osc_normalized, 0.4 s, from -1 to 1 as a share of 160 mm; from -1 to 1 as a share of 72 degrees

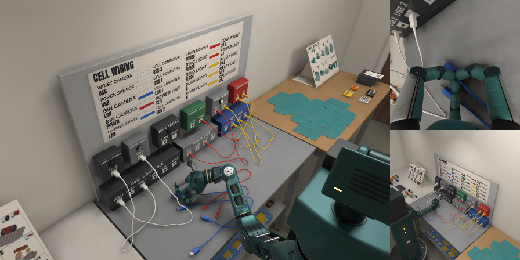R -14 -572 16, 46 -45 -77, -54 54 -64, 2, tips 0 -8 134, 9 5 135, -9 5 135. Base. Camera 512 5 976, -58 -54 -61, -69 72 1

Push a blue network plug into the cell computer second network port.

[0.000, 0.004, 0.145, 0.000, 0.000, 0.000, 1.00, 0.000, 0.027, -0.012, -0.022, -0.012, -0.012, 0.021, -0.011, -0.012, 0.000, 0.000, 0.000]
